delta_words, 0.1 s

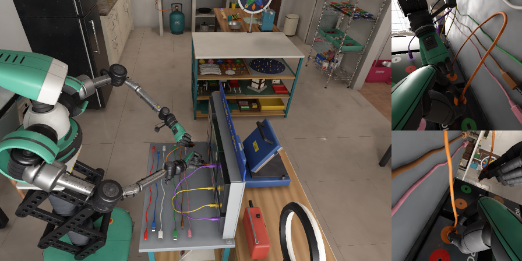R 63 993 961, 93 35 8, -8 0 100, 0, tips 16 37 124, 16 59 125, 7 45 62, -10 43 56, -22 42 51. L -10 973 1095, 77 64 5, -7 1 100, 2, tips 15 -34 124, 16 -58 126, 7 -45 63, -10 -43 56, -22 -42 51. Base. Camera 1840, 1 62 78, 100 -2 0

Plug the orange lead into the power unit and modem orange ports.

R right 14 up 2 near 5 cw 1t504536480i507465480m500500500r500499501l500500500 L right 1 down 1 tipaway 0 close 2t501490497i502510497m500500500r500501499l500500500
